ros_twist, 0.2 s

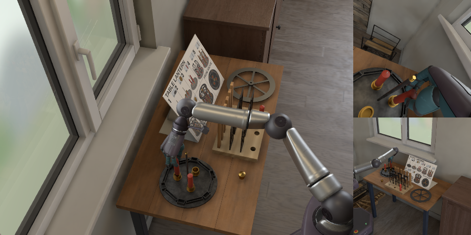R 678 -97 144, 0 0 -100, 30 95 0, 13, tips 15 31 124, 24 57 126, 6 61 125, -10 43 56, -22 42 51. Base. Camera 315 852 1631, 22 -60 -77, -96 -28 -5

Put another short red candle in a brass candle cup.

twist: {linear: {x: -0.005, y: 0.001, z: -0.012}, angular: {x: -0.01, y: 0.02, z: 0.00}}
gripper: {position: 0.000}
thumb: {thumb_x: 0.000, thumb_y: 0.000, thumb_z: 0.000}
index: {index_x: 0.000, index_y: 0.000, index_z: 0.000}
middle: {middle_x: 0.000, middle_y: 0.000, middle_z: 0.000}
ring: {ring_x: 0.000, ring_y: 0.000, ring_z: 0.000}
little: {little_x: 0.000, little_y: 0.000, little_z: 0.000}
cmd_vel: {linear: {x: 0.000, y: 0.000}, angular: {z: 0.00}}
